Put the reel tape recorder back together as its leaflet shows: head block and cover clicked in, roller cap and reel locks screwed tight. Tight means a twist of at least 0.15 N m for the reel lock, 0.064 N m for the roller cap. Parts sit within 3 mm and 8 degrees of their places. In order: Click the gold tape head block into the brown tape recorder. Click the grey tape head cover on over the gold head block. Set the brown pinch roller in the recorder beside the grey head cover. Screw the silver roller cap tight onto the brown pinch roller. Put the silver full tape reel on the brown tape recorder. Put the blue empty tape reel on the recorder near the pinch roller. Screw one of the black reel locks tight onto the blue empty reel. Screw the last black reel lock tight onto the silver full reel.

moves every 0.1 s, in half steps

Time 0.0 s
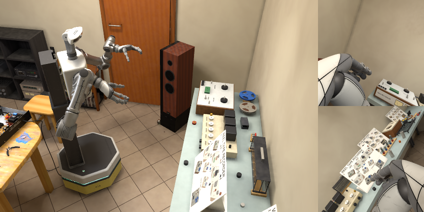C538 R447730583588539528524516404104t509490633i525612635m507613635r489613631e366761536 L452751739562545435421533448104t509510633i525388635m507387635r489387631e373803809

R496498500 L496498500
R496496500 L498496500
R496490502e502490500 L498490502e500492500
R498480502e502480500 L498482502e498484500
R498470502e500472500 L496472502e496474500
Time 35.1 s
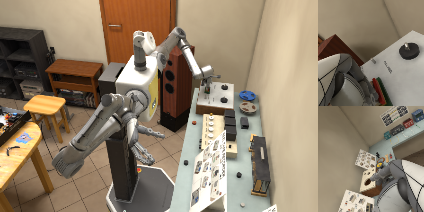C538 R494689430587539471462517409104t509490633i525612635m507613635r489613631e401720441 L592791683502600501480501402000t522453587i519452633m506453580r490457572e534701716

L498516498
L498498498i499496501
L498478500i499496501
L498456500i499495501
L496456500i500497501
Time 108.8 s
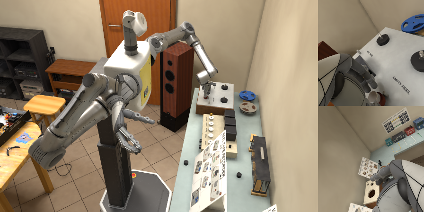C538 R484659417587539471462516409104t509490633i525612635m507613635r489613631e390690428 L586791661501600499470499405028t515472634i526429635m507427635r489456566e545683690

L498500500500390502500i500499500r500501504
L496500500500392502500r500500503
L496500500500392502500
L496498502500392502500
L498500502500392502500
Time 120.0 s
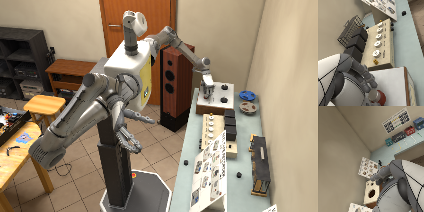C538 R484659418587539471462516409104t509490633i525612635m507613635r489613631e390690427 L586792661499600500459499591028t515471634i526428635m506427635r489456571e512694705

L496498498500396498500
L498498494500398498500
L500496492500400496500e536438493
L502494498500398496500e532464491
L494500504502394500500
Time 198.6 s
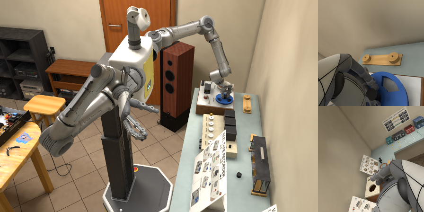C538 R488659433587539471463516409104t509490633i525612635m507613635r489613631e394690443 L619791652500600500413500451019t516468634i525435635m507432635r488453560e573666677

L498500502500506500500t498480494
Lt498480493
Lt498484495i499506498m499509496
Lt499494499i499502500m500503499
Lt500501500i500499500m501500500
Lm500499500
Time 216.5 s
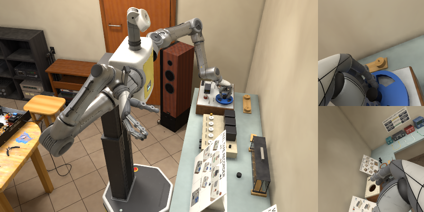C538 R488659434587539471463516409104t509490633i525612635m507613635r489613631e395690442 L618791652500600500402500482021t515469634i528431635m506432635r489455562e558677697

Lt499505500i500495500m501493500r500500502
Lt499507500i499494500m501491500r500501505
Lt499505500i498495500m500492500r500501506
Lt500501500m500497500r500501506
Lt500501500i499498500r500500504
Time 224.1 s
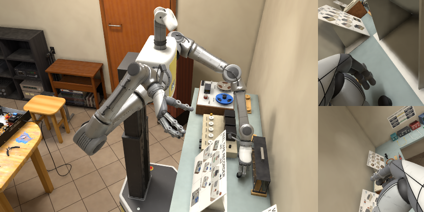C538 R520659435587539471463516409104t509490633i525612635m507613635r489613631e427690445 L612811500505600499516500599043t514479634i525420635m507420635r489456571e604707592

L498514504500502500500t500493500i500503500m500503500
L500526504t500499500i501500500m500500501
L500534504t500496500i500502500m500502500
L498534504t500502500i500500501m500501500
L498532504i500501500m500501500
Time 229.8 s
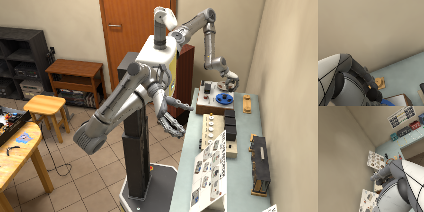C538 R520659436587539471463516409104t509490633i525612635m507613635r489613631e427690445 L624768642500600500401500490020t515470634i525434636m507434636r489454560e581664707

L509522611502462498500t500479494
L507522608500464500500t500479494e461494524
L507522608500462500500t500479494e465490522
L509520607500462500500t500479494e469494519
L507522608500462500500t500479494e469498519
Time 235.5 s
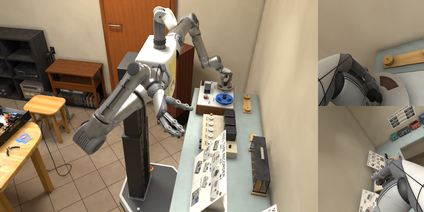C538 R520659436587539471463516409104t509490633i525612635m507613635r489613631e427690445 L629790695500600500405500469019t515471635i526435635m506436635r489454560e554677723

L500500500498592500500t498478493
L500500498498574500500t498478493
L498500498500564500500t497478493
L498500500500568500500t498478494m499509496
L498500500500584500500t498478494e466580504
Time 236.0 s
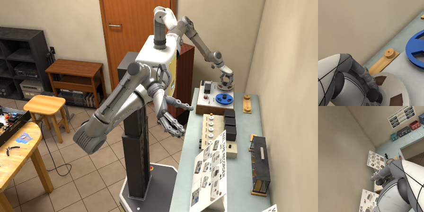C538 R520659436587539471463516409104t509490633i525612635m507613635r489613631e427690445 L629790695500600500411500546020t515470634i526435635m508435635r489454560e545685726

L498500502498596500500t498478494
L500500500498604500500t497479494
L500500500498606500500t497479494m499511495
L500500500500606500500t497480494
L500500500500606500500t497480494
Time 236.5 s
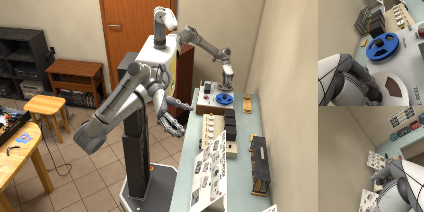C538 R520659436587539471463516409104t509490633i525612635m507613635r489613631e427690445 L629790694501600500486500599019t515469634i526434636m507434635r489454560e552700721

L500500500500606500500t497480494
L500500500502606500500t497480494
L500500500502606500500t497480494
L500500500502606502500t497480494
L500500500502606502500t497480494
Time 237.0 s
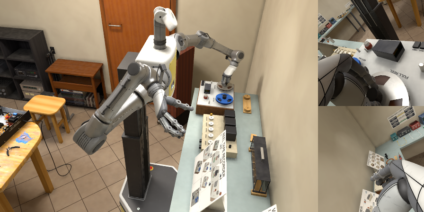C538 R520659436587539471463516409104t509490633i525612635m507613635r489613631e427690445 L629790694500600499573500568019t515469634i526434636m507434635r489454560e573705708

L500500500502606500500t497480494
L498500500502606500500t497480494
L498498500502606500500t497480494
L500498500502606500500t497480494
L500500500502606500500t497480494
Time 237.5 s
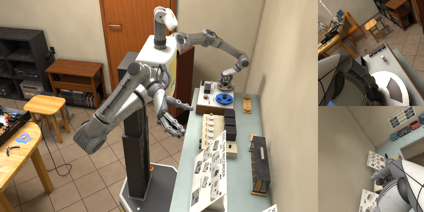C538 R521659436587539471463516409104t509490633i525612635m507613635r489613631e427690445 L628791694500600499599500489019t515469634i526434636m507434635r489454560e583699702

L500500502500606500500t497480494i498511496
L500498500500606500500t497480494
L500498500500606500500t497480494
L500500500500606500500t497480494i498510497
L500498500500606498500t497480494
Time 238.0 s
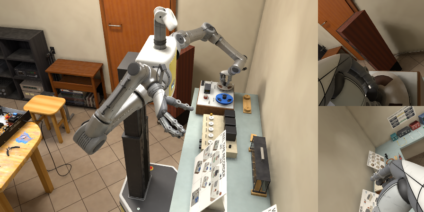C538 R520659436587539471463516409104t509490633i525612635m507613635r489613631e427690445 L628791695499600499547500412019t515470634i526434635m507434635r489454560e582690706

L500498500500606498500t497480494
L500498500500604498500t497480494
L500498500500604500500t497480494
L500498500500604500500t497480494
L500498500498604498500t496480494
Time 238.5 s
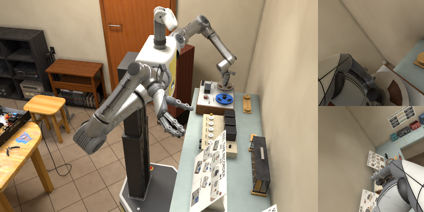C538 R521659436587539471463516409104t509490633i525612635m507613635r489613631e427690445 L629791695499600500445500417020t515470634i525434636m507434635r489454560e572679714

L500498500498604498500t496479494
L498498500500588498500t496479494
L498498500500548498500t496479494
Lt496479494
Lt496479494
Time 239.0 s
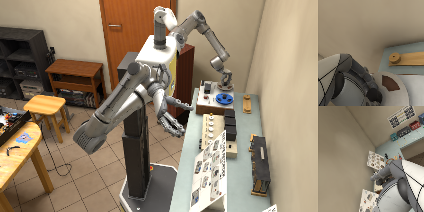C538 R520659436587539471463516409104t509490633i525612635m507613635r489613631e427690445 L629791695500600500411500454020t515470634i525434636m507435635r489454560e564672718

Lt496479494
Lt497487496i499506498m500506497
L498498498t500498500i500501500m500501500
Lt500501500i500499500m500499500
L498498496
Lt500501500i500499500m500499500
Li500499500
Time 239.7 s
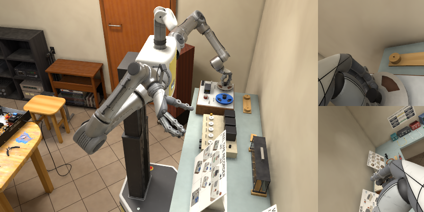C538 R521659436587539471463516409104t509490633i525612635m507613635r489613631e427690445 L629791695500600500411500453024t515472635i526432636m507432636r489454560e564672718

L498498500500484500500t499504500i500496500m500497500
L500498500500444502500t499505499i500492499m500491499r500502504
L500498500500410502500t500503500i500493500r500503507
L500498500500396500500t500499500i500496500m500496500r500502508e549542470
L498500500500392500500r500501506
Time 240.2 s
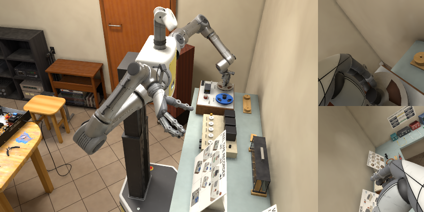C538 R520659436587539471463516409104t509490633i525612635m507613635r489613631e427690445 L629791695501600499458499409035t514475634i526424636m507424635r489457568e571679715

L498498500502392502500r500500504
L498498500502392502500
L498498500502392502500
L498498502500392502500r500500501
L498498502500394502500
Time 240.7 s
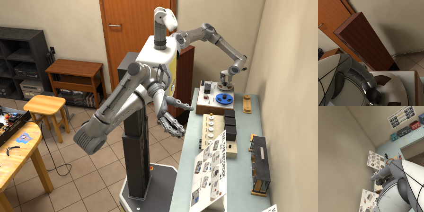C538 R521659436587539471463516409104t509490633i525612635m507613635r489613631e427690445 L629791695500600499544499410034t514474634i526424636m507424635r489457571e581690707

L498498502500394500500
L498500500500394500500
L498498502500394500500
L498498500500394502500
L498498502500396500500
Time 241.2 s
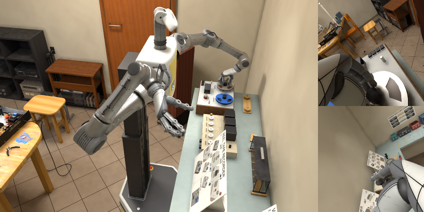C538 R521659436587539471463516409104t509490633i525612635m507613635r489613631e427690445 L629790694500600500600500496034t514474634i526424636m507424635r489457571e583700702

L498500502500396500500
L498500502500394500500
L498500500500394498500
L498498502500394498500
L496498502498396498500
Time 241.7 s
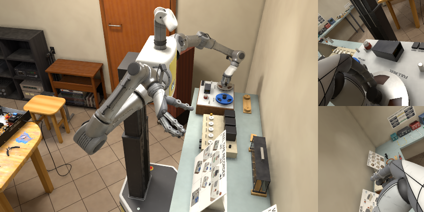C538 R521659436587539471463516409104t509490633i525612635m507613635r489613631e427690445 L629791695499600500559500581034t514474634i526424636m507424635r489457571e574706707

L496498502498394498500
L496498502500394498500
L498496500500394498500
L498496498500396496500
L498498498500396496500
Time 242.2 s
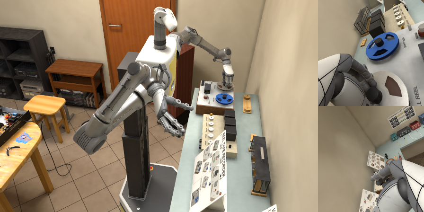C538 R520659436587539471463516409104t509490633i525612635m507613635r489613631e427690444 L629791695499600500467499594034t514474634i526424636m507424635r489457571e552701720

L496498498500394498500
L496498498500396498500
L496496496502402496500
L498498494502410498500
L500496494500426496500
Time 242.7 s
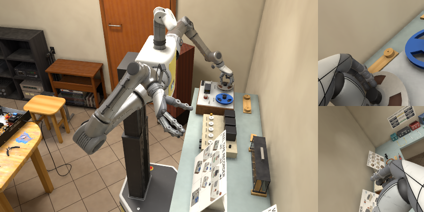C538 R520659436587539471463516409104t509490633i525612635m507613635r489613631e427690444 L629791695499600499406499533034t514474634i526424636m507424635r489457571e545685726

L500494496500442496500
L498496498500450498500e539454486
L496496502502450500500
L494498502502436500500
L496498500502414500500
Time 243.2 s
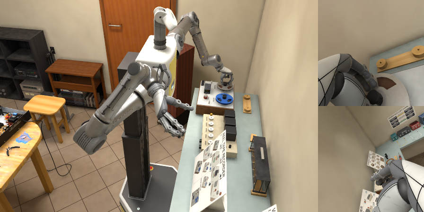C538 R520659436587539471463516409104t509490633i525612635m507613635r489613631e427690444 L629790695501600498403500478034t514475634i526424636m507424635r489457571e554675723

L496500498502398502500
L494502498502396504500
L494500496504426502500
L496498496504468502500
hold
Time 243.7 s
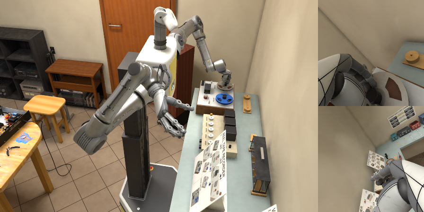C538 R521659435587539471463516409104t509490633i525612635m507613635r489613631e427690444 L629791695500600499434499424034t514474634i526424636m507424635r489457571e562681719

hold
L498498498t500498500i500501500
L498498496502500500500t501495500i500505500m500504500
Lt501494500i500506500m500505500
Lt501495500i500506500m500505500
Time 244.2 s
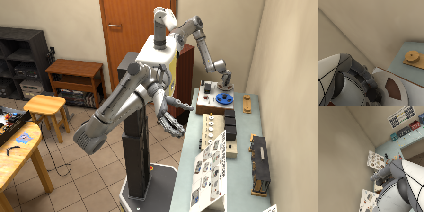C538 R521659436587539471463516409104t509490633i525612635m507613635r489613631e427690445 L629790694500600500434500425025t515470635i526430636m507428635r489457571e562681719

Lt501495500i500506500m500505500
Lt500500499i500506500m500505500
Lt500496499i500502499m500501499
Lt501488497i499505498m499504498r500500498
Lt502480494i498508497m499507497r500500497
L498498500500508500500t502478493i498509497m500509497r500500497
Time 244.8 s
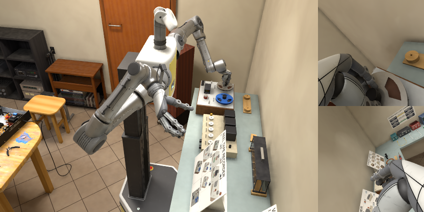C538 R521659436587539471463516409104t509490633i525612635m507613635r489613631e427690445 L629791694500600500434500425020t515468634i526433635m507431635r489457570e562682719

L500496500500544498500t502479494i498510497r500500497
L502496500498582498500t502480494r500500497
L502496500498604498500t502480494r500500497
L500496500498604498500t502479493r500499497e469468513
L500496500500582500500t502479493i499508497r500499497
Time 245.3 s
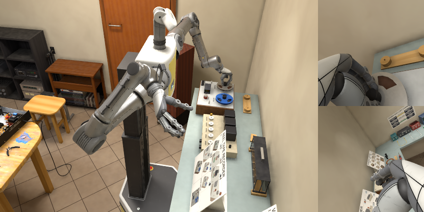C538 R520659436587539471463516409104t509490633i525612635m507613635r489613631e427690445 L629791694501600500401501483019t515468634i525434635m507432635r489456565e555675722

L500496500500562500500t502479493r500499497
L502496498498550500500t502479493r500499497
L500498498498548500500t502479494
L500498498500552502500t502479494r500499499
L500498500500564500500t502479493r500499499e452576510
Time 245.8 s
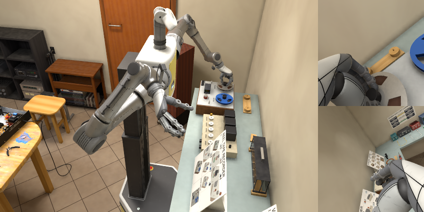C538 R520659436587539471463516409104t509490633i525612635m507613635r489613631e427690445 L629791694500600500404500528019t515468634i526434635m507432635r489455561e546683725

L500498500498574500500t502479493
L500498500498586498500t502479493
L502498500498598498500t501479494
L502498500498604500500t501480494
L502498498500606500500t501480493
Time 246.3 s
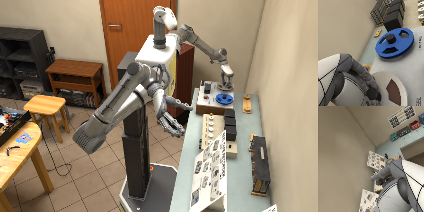C538 R520659436587539471463516409104t509490633i525612635m507613635r489613631e427690445 L628791695501600500460500592019t516467634i526433635m507432635r489454560e548699722

L502498498502608500500t501480493m499508496
L502498498502608502500t501480493
L502498498500606502500t501480494
L500496498500606502500t501480494
L500496496502608502500t501481494
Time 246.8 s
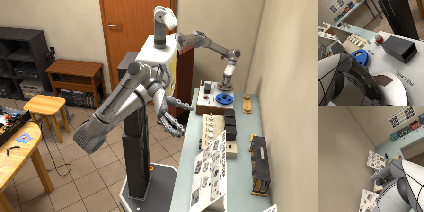C538 R521659436587539471463516409104t509490633i525612635m507613635r489613631e427690445 L628791695501600499545500589018t516467634i526433635m506432635r489454560e570705710

L500498496502608500500t501480494
L500498496502608500500t501480494
L500496496502608500500t501481494i498510497
L500498496502608502500t501480494
L498498496502608502500t501481494
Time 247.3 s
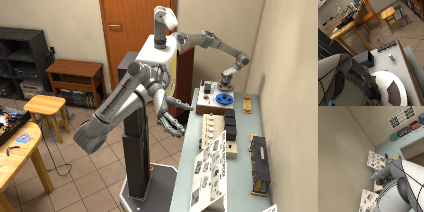C538 R521659436587539471463516409104t509490633i525612635m507613635r489613631e427690445 L629791695500600499600500503018t516467634i526433635m506432634r489454560e582701702

L498498498502608500500t501481494
L498498498500606500500t500481494
L498496498500606500500t500481494
L498498498500606500500t500481494
L498498498500608500500t500481494e477470527
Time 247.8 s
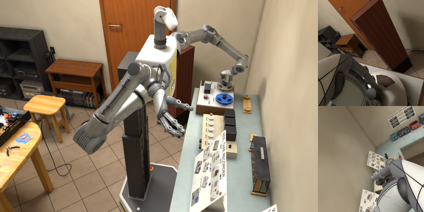C538 R521659436587539471463516409104t509490633i525612635m507613635r489613631e427690445 L629791695500600500558500419018t516467634i526433635m506431635r489454560e582692705

L498498500500606500500t500481494
L498498500500606498500t500481494
L498498500500606498500t500481494
L498498500500606500500t500481494
L498498500500606500500t500481494
